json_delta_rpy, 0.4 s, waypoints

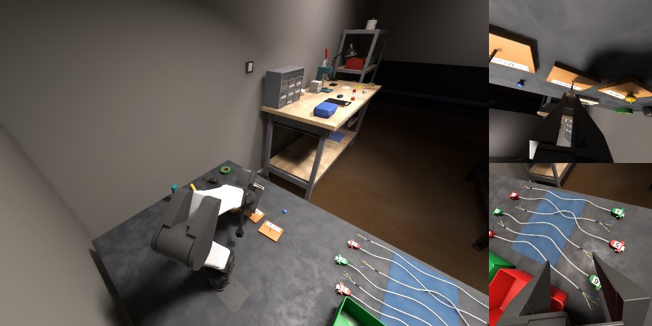R 313 -339 107, 58 37 -73, 55 -84 2, 75. L 328 385 45, 67 16 -73, -24 97 -1, 17. Camera -94 58 663, 62 54 -58, 66 -75 0

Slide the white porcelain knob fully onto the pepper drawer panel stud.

{"left": {"position": {"x": 2.2, "y": 0.8, "z": -7.4}, "rotation": {"roll": 0.2, "pitch": -0.6, "yaw": 0.2}, "grip": 0.18}}
